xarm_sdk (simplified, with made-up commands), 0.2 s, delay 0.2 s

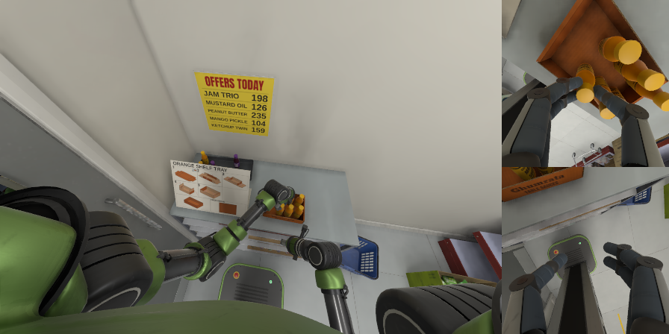R 264 -159 161, 15 -15 -98, -25 -96 11, 53, tips 0 -36 145, 12 34 147, -12 34 147. L 472 -94 113, 0 0 -100, 58 -81 0, 16, tips 0 19 145, 12 -12 146, -12 -16 146. Base. Camera 103 10 948, 57 9 -82, 16 -99 0
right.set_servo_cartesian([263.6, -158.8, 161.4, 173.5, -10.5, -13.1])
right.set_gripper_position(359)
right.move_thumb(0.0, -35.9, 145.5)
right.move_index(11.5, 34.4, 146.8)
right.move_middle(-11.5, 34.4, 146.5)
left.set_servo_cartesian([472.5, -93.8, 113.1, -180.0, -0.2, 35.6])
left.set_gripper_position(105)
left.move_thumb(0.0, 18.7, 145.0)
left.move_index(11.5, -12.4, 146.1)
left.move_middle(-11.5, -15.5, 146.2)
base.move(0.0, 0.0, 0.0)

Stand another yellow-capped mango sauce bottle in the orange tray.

right.set_servo_cartesian([263.6, -158.6, 161.4, 173.4, -10.5, -13.1])
right.set_gripper_position(361)
right.move_thumb(0.0, -36.0, 145.4)
right.move_index(11.5, 34.2, 146.9)
right.move_middle(-11.5, 34.4, 146.6)
left.set_servo_cartesian([472.1, -94.2, 117.5, -180.0, -0.3, 35.5])
left.set_gripper_position(114)
left.move_thumb(0.0, 19.9, 145.1)
left.move_index(11.5, -14.3, 146.1)
left.move_middle(-11.5, -17.5, 146.2)
base.move(0.0, 0.1, 0.0)
